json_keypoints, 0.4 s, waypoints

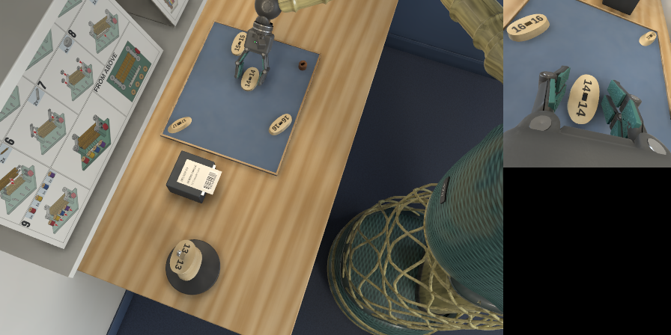R 768 -334 43, 4 71 -71, 100 -4 1, 67. Base. Camera 527 401 1369, 10 -31 -95, -95 -30 0
{"arm": {"points": [763.2, -418.9, 127.9, 724.0, -332.4, 42.5, 811.1, -336.1, 43.3]}, "base": [0.0, 0.0, 0.000]}

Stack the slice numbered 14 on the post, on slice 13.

{"arm": {"points": [763.0, -418.6, 124.2, 724.0, -332.2, 38.7, 811.1, -336.0, 39.5]}, "base": [0.3, 0.0, 0.000]}
